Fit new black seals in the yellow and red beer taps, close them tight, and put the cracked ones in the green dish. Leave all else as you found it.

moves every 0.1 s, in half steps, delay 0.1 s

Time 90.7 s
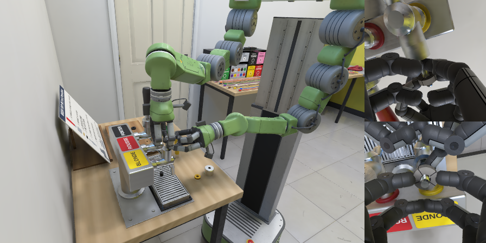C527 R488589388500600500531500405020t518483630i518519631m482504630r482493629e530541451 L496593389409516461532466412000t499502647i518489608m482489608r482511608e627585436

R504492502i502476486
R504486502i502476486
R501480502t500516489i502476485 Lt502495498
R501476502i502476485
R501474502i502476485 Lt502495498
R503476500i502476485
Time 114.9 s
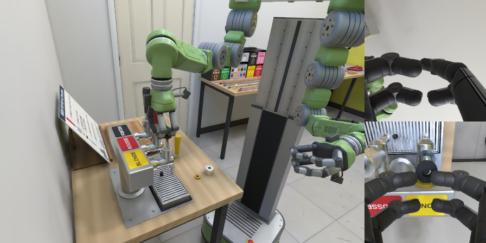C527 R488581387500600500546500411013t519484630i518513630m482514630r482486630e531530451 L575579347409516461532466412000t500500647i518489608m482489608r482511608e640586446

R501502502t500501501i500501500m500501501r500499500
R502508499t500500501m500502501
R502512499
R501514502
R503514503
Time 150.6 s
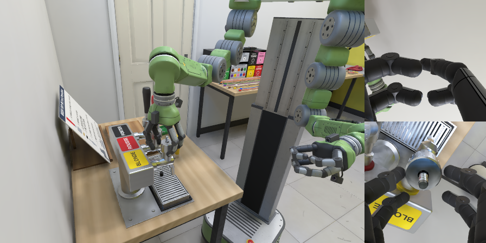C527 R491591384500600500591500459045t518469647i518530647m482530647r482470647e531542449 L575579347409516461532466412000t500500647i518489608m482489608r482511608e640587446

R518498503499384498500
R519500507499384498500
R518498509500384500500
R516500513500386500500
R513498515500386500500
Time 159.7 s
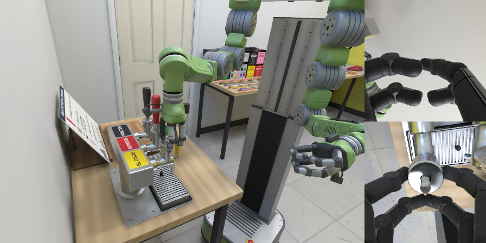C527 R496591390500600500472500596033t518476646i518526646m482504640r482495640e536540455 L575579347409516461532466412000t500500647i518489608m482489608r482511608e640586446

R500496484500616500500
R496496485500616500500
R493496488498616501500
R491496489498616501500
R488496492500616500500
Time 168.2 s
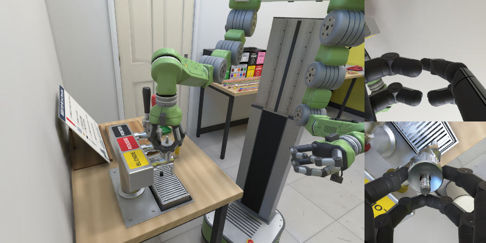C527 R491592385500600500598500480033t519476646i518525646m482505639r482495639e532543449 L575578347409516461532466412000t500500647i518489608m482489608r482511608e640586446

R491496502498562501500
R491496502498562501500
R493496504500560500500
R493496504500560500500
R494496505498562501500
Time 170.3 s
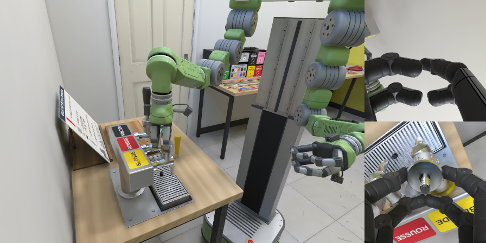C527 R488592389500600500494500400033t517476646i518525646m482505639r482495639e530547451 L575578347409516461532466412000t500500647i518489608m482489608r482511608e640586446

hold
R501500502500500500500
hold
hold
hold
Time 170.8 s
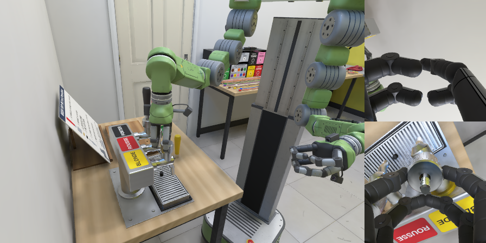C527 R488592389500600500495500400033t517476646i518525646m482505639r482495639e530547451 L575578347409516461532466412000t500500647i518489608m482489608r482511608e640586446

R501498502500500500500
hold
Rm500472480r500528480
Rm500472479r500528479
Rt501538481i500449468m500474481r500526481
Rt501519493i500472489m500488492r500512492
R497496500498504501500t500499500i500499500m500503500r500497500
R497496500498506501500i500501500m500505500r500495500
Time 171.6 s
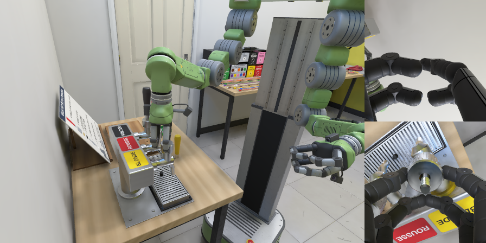C527 R488592389500600500495500400034t517475646i518525646m482505639r482495639e530547451 L575578347409516461532466412000t500500647i518489608m482489608r482511608e640586446

Rt500500499i500502500m500505501r500495501
R500496503t500500499i500502500
Rt500499500i500503500m500503501r500497501
Rt501495500i500505500m500515504r500485504
Rt501494500i500503500m500518505r500482505
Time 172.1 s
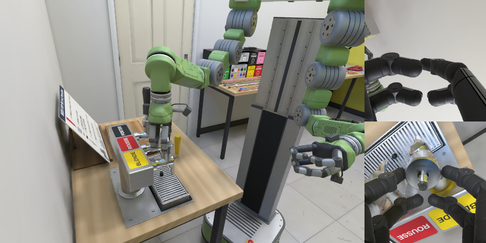C527 R487591389500600500493500400042t517470646i518528647m482512641r482489640e530546451 L575578347409516461532466412000t500500647i518489608m482489608r482511608e640586446

Rt501496500i500502500m500516504r500484504
Rt500501501m500509503r500490503
Rt500503501m500505502
Rt500503500
R500490503
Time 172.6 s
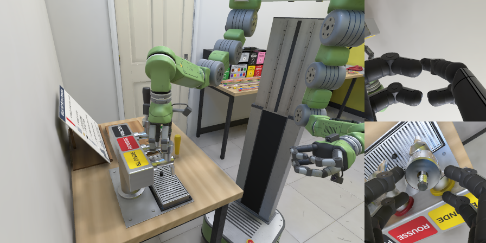C527 R488591389500600500493500400047t518468647i518531647m482531647r482469646e530546451 L575578347409516461532466412000t500500647i518489608m482489608r482511608e640586446

R500480503
R503462503
R503448503
R508438501
R516436497
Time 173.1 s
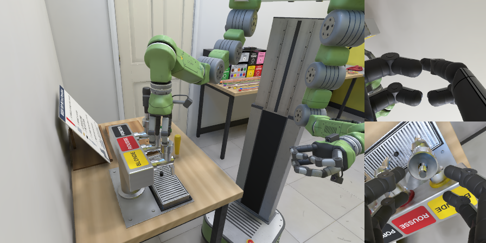C527 R488583389500600500493500400046t518469646i518531647m482531647r482469646e530544451 L575578347409516461532466412000t500500647i518489608m482489608r482511608e640586446

R536448506500496500500e517468502 Le499500496
R560468523500492500500e538482523 Le499500496
R570496553502486499500e551502551 Le499500496
R559516583502480499500e551514577 Le499500496
R539536606502474499500e547518594 Le499500496
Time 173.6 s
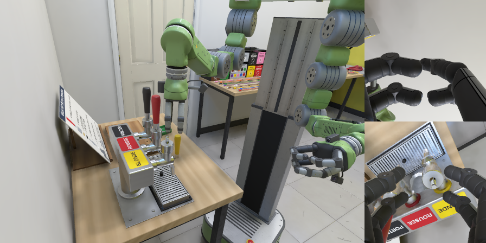C527 R500575395499600499500499400046t518469646i518531647m482531647r482469646e536539455 L575579347409516461532466411000t500500647i518489608m482489608r482511608e640586446

R519550614502474499500e544520599 Le499500496
R504560614502474499500e536530593
R496566610502474499500e532540585
R487572607503472500500e530542579
R485574604503474500500e529540572
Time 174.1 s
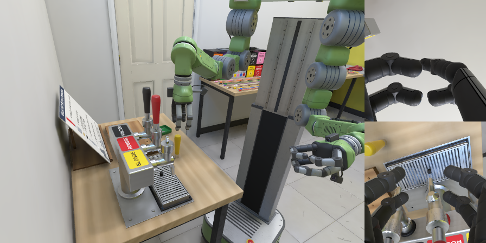C527 R503589423500600499523499403046t518469646i518531647m482531647r482469646e547547480 L575578347409516461532466412000t500500647i518489608m482489608r482511608e640586446

R483572598502474499500e526540562 Le500502497
R480568592502476499500
R481560581501480502500
R485550567501484502500
R488536549500488500500
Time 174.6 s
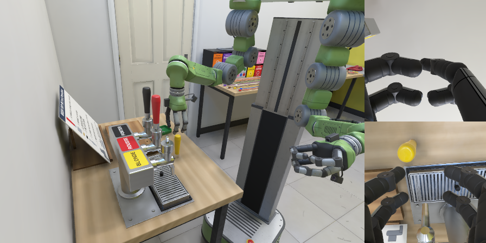C527 R498606445500600499543500410046t518469646i518531647m482531647r482469646e554557496 L575578347409516461532466412000t500500647i518489608m482489608r482511608e640587446

R493526532
R497514518
R499506508
hold
R501498502
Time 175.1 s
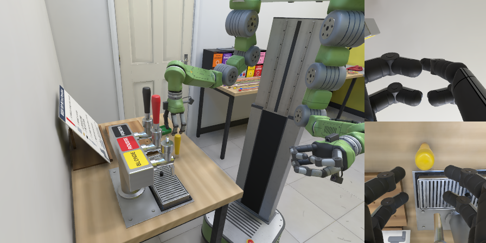C527 R496611451500600500546500411046t518469646i518531647m482531647r482469646e556559499 L575578347409516461532466412000t500500647i518489608m482489608r482511608e640587446

hold
hold
R501516502m500499500
R504532502t500504500i500494499m500493499r500506499
R503540503t500501500i500499500m500499500r500501500
R503538503
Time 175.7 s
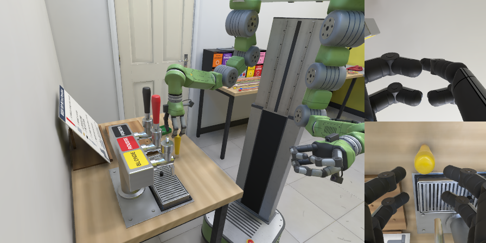C527 R497615451500600500546500411041t518471646i518528646m482528646r482471646e556561499 L575578347409516461532466412000t500500647i518489608m482489608r482511608e640587446

R501538502
R501536502
R501528502
R501522502
R501512502
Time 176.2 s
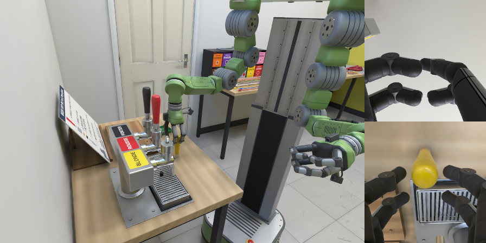C527 R497624451500600500546500411043t518470646i518529646m482530647r482470646e557564500 L575578347409516461532466412000t500500647i518489608m482489608r482511608e640587446

hold
hold
R503498503t500502500i500497500m500497500r500502500
R505498503t500503499i500495499m500495499r500504499
Rt500512497i500483495m500482495r500518495
Rt500504500i500497500m500496500r500504500
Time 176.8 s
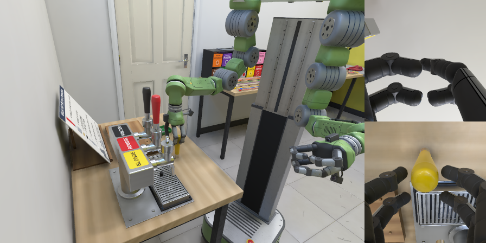C527 R497625452500600500546500411032t518475645i518523645m482523645r482477645e557565500 L575578347409516461532466412000t500500647i518489608m482489608r482511608e640587446

Rt500506501i500496501m500495501r500505501
Rt500496502i500504502
Rt500496501m500497501
Rt500496500m500496500r500503501
Rm500496500r500504501
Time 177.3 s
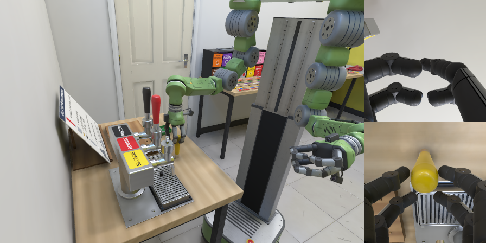C527 R497625452500600500546500411035t518473647i518524647m482517647r482482646e557565500 L575578347409516461532466412000t500500647i518489608m482489608r482511608e640587446

Rr500504500
Rt500513496i500484495m500486494r500514494
Rt500503500i500498500m500499500r500501500
Rt500502501i500500501r500498501
Rt500509498i500487496m500492497r500509497
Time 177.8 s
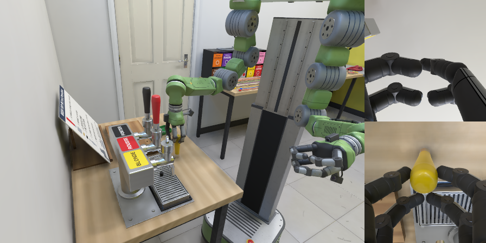C527 R497625452500600500546500411029t518477646i518521646m482510645r482489645e557565500 L575578347409516461532466412000t500500647i518489608m482489608r482511608e640587446

Rt500520492i500471487m500475486r500526486
R500498503t500526487i500462478m500467478r500534478
R501482502i500463480m500472482r500528482
R501466502t500527488i500462480m500471482r500529482
R500454500t500526488
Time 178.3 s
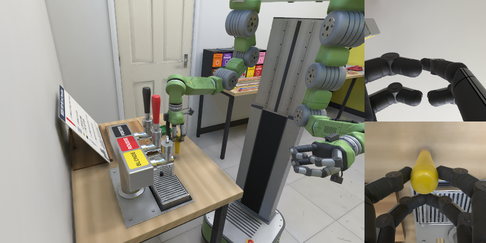C527 R497623452500600500546500411024t518479646i518520645m482505642r482495643e558565500 L575579347409516461532466412000t500500647i518489608m482489608r482511608e640587446

R500454500
R501462502
R501474502
R501486502
hold
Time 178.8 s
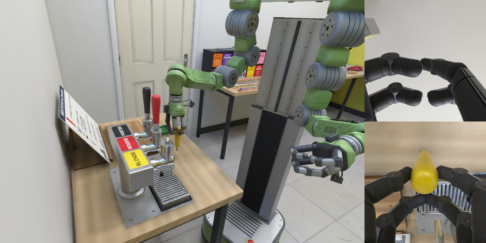C527 R497614452500600499546500411024t518479646i518520646m482504643r482495643e557562500 L575578347409516461532466412000t500500647i518489608m482489608r482511608e640587446

R501498502
hold
R502496499500498500500
R504488492500484500500
R506476479500466500500e493476488 Le500498500
R509460464500446500500
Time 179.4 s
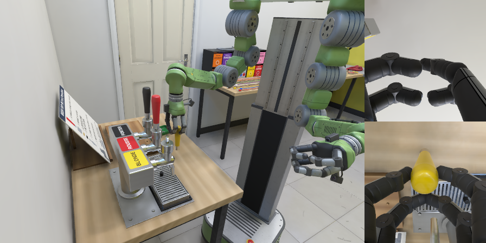C527 R497613450500600500553500415024t518479646i518520646m482504643r482495643e557561499 L575578347409516461532466412000t500500647i518489608m482489608r482511608e640587446

R513450453500430500500
R517438442500412500500
R519428435500398500500e481464461
R519422435500392500500e478470455
R517420436500390500500e477470451
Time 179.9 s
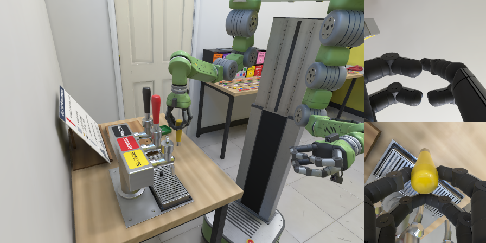C527 R501598436500600500596500472024t518479646i518520646m482504643r482495643e553552493 L575579347409516461532466412000t500500647i518489608m482489608r482511608e640587446

R517420439500388500500e480460454 Le500498500
R515420443499388498500e481452456 Le502500499
R513420450499388498500e483448457 Le500502500
R507418452500388500500e483440457 Le499500498
R501420455500388500500e484432459 Le499500498
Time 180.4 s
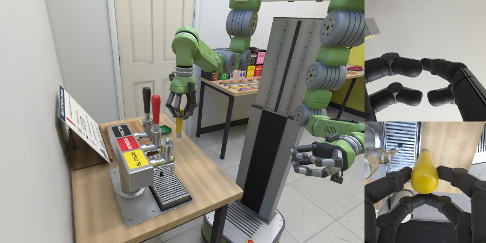C527 R504578421500600500576500565024t518479646i518520646m482504643r482495643e548541481 L575578347409516461532466412000t500500647i518489608m482489608r482511608e640586446

R495420457500390500500e481430459 Le499500498
R491418458499388498500e478434458 Le497500497
R487420459497388500500e477436457 Le499500498
R480424457497388500500e473436455 Le499500498
R474428454498390501500e470436452 Le499500498
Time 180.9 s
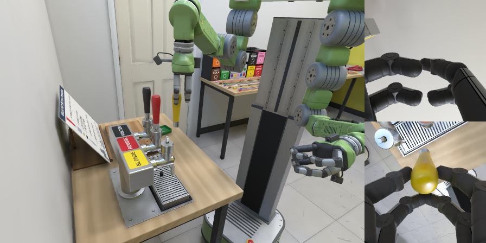C527 R502558409500600500488500599024t518479646i518520646m482504643r482495643e543523470 L575578347409516461532466412000t500500647i518489608m482489608r482511608e640586446

R473444449498398501500e469444448 Le500500497
R472462448498408501500e469462448
R477490451498420501500e473484452
R482510460498434501500e479498463
R489524475497450500500e488508479
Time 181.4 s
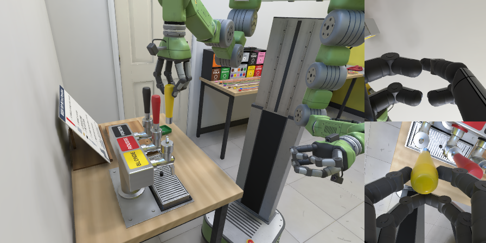C527 R496549396500600501419500558024t518479646i518520646m482504643r482495643e536511458 L575579347409516461532466412000t500500647i518489608m482489608r482511608e640586446

R493524488496464501500
R496520498497480503500
R500514503498490501500
R501510504
R500508503
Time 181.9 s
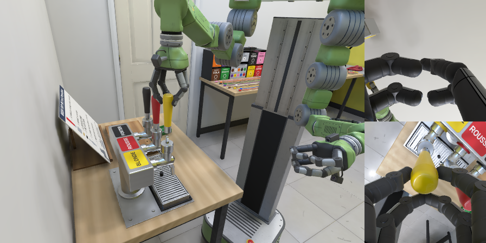C527 R494554393500600500407500538024t518479646i518520646m482504643r482495643e534513455 L575578347409516461532466412000t500500647i518489608m482489608r482511608e640586446

R500508503
R500508503
hold
R501500504
hold
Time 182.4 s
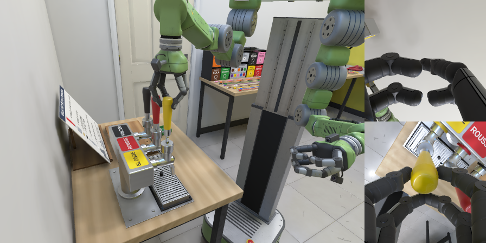C527 R494556393500600500407500538024t518479646i518520646m482504643r482495643e534515455 L575579347409516461532466412000t500500647i518489608m482489608r482511608e640586446

R503498503
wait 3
R501498504
hold
hold
R501500504
R501504504
R499508506
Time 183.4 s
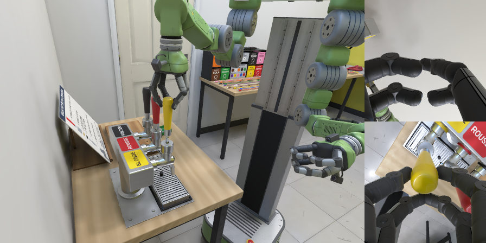C527 R494556393500600500407500538024t518479646i518520646m482504643r482495643e534515455 L575578347409516461532466412000t500500647i518489608m482489608r482511608e640586446

R499508506
R501510504
R501510504
R501510504
R501508504
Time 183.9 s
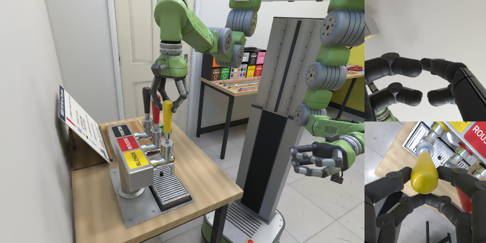C527 R494559393500600500407500538024t518479646i518520646m482504643r482495643e535517456 L575579347409516461532466412000t500500647i518489608m482489608r482511608e640586446

R501508504
R501508502
R501508502
hold
hold
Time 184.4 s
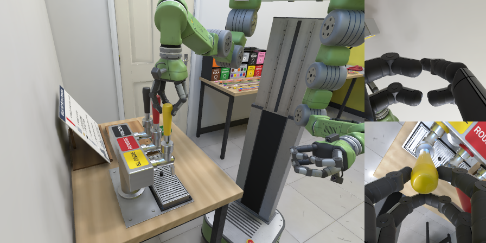C527 R494561393500600500408500538024t518479646i518520646m482504643r482495643e535519456 L575579347409516461532466412000t500500647i518489608m482489608r482511608e640586446

R507500502500548500500t500527487i500460477m500469479r500531479
R512498495500596500500t500528486i500458476m500468478r500532477
R512498493500622500500t500529486
R511498491500622500500e498508486
R508498488500622500500e498496486
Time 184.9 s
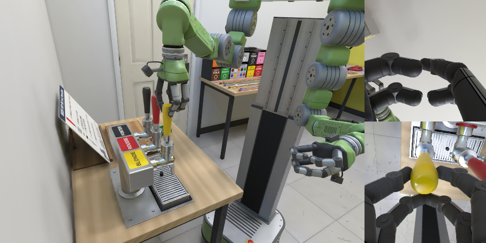C527 R496561391500600500449500586024t518479646i518519646m482504643r482495643e535522454 L575579347409516461532466412000t500500647i518489608m482489608r482511608e640586446

R504498486500624500500e498492486
R500498487500624500500e496494485
R497498487498622501500e494494487
R493498488498622501500e494494487
R489498491500624500500e491492486
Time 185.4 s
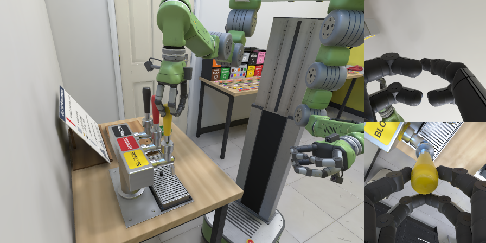C527 R496562387500600500553500585024t518480646i518519646m482504643r482495643e534521451 L575579347409516461532466412000t500500647i518489608m482489608r482511608e640586446

R486498493500624500500e487494487
R486498496500622500500e488500489 Le499496498
R484498500498622501500e489502493
R483498504498624501500e489500496
R484498508498624501500e489500499
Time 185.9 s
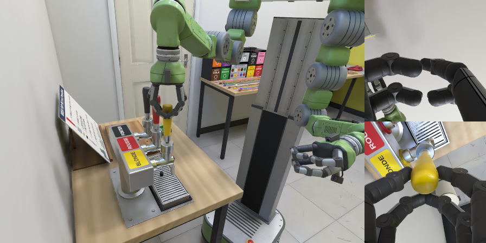C527 R492562385500600500600500493024t518480646i518519646m482504643r482495643e532520448 L575578347409516461532466412000t500500647i518489608m482489608r482511608e640586446

R485498510500624500500e489504499 Le500500497
R486498514500622500500e490504501
R488498517500622500500e493502504
R493498519498622501500e498498510 Le499500498
R495498519498624501500e499498511
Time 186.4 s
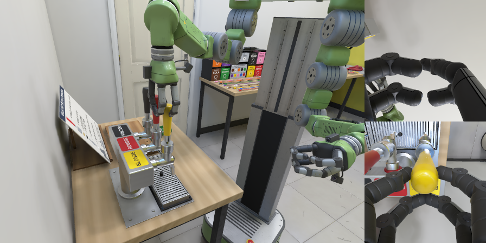C527 R489562387500600500539500408024t518480646i518519646m482504643r482495643e530521449 L575578347409516461532466412000t500500647i518489608m482489608r482511608e640586446

R499498521500624500500e501500510
R502498522500622500500e502500512 Le500498497
R507498520500622500500e503502510
R510500518500624500500t500522490i500467483m500475484r500526484e506504510
R513500515500624500500t500508497i500488496m500491495r500510495e506510508
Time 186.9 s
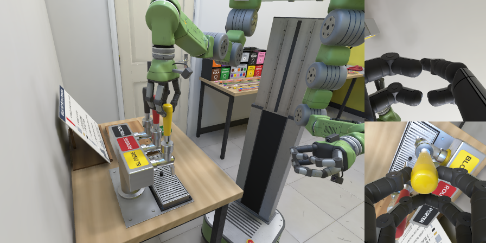C527 R489562392500600500437500423024t518480646i518519646m482504643r482495643e531522453 L575579347409516461532466412000t500500647i518489608m482489608r482511608e640586446

R513500513500608500500t500499500i500500501m500500501r500499500e505512503
R504500507500530500500t500499500i500501500m500501500e499504498
R493500501500442500500t500499500i500501500m500501500r500499500e495486497 Le499500496
R488500495502394499500t500498499i500502499m500502499r500499499
R489498491502384499500t500495500i500504500m500507500r500493500
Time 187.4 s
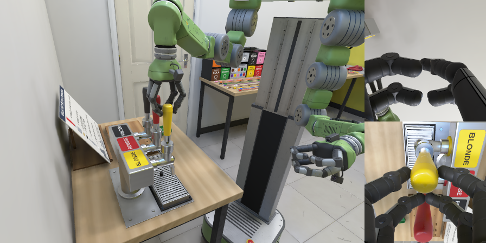C527 R490562393499600500419500441030t518477646i518522646m482507644r482492644e532522454 L575578347409516461532466412000t500500647i518489608m482489608r482511608e640586446

R494498490500384500500t500494501i500505500m500515502r500486502
R498498488499384498500t500497501i500503501m500515503r500486503e495484491
R500498487499384498500t500500501i500500501m500511502r500489502e494490487
R503498487500386500500t500503500i500499500m500506501e497496487
R505498488498386501500e501498489
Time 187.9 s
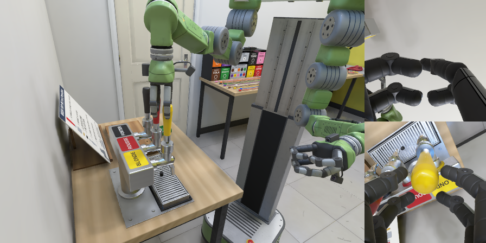C527 R488562388500600501519500402037t518473647i518526647m482523646r482476646e530516451 L575578347409516461532466412000t500500647i518489608m482489608r482511608e640586446

R508498488500384500500e502498490
R511498491500384500500m500501500r500499500e502498490
R513498494500384500500e505502493
R516498497499384498500e507502496
R517498499500384500500e507502499
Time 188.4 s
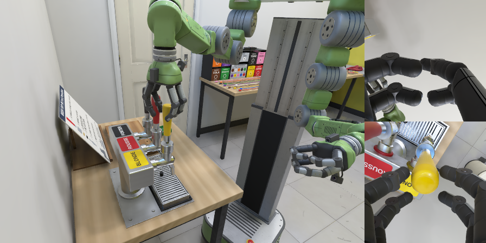C527 R491562386500600500590500456035t518474646i518525646m482525646r482475646e531516449 L575579347409516461532466412000t500500647i518489608m482489608r482511608e640587446

R517498502500384500500e508502501
R518498506500386500500e508506504
R516498510500386500500e508508506
R515500511500384500500e508506506
R512500514500384500500e506506508
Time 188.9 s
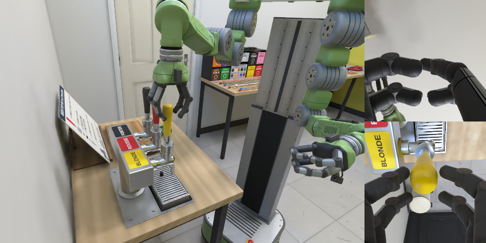C527 R495562386500600500584500554035t518474646i518525646m482525646r482475646e534517450 L575579347409516461532466412000t500500647i518489608m482489608r482511608e640587446

R510498518500384500500e505506509
R505498519500384500500e503506510
R504498520502384499500e501504507
R501500520502384499500e499506508
R497498518500384500500e499504508
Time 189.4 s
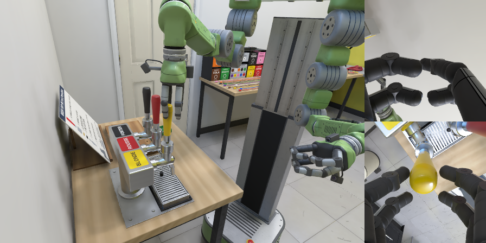C527 R496562390500600500497500600035t518474646i518525646m482525646r482475646e535519453 L575579347409516461532466412000t500500647i518489608m482489608r482511608e640586446

R494500518500384500500e496502508
R491498518500384500500t500502500i500498500m500498500r500502500e496494508 Le500500497
R489500515500384500500t500508500i500492500m500492500r500508500e494494505
R488498510500392500500t500504500i500498500m500498500r500502500e491494502
R491498508500430500500t500507498i500489497m500489497r500511497e493496498
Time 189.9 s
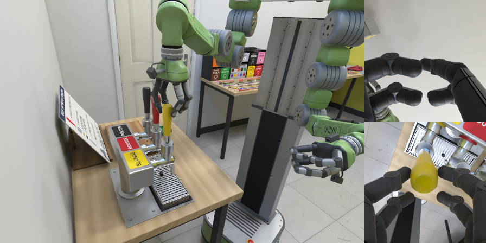C527 R494562393500600500413500549028t518478647i518522647m482521646r482479646e535519456 L575579347409516461532466412000t500500647i518489608m482489608r482511608e640586446

R497498505500472500500t500518492i500474488m500475489r500525489e496498498
Rt500529485i500461477m500463478r500537478
R501498504t500526487i500464480m500474485r500526485
R502496506500508500500t500519492i500473488m500489495r500511495
R508496504500546500500t500512495i500482493m500498500r500502500
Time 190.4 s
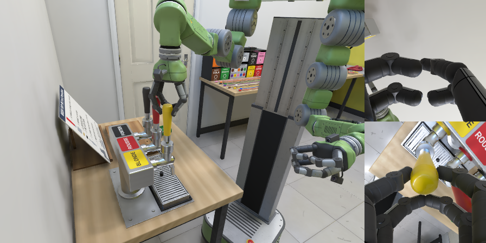C527 R493562393500600500405500530024t518480646i518520645m482505640r482495640e535519456 L575579347409516461532466412000t500500647i518489608m482489608r482511608e640586446

R513496500500588500500i500481492r500503499
R517498496498612501500t500516493i500477490m500492496r500508496
R515498493498616501500t500520492i500473488m500488494r500512494
R512496490500616500500t500523490i500469485m500484491r500516491e500504487 Le500502497
R508496488500616500500t500526488i500465482m500481489r500519489e498490486
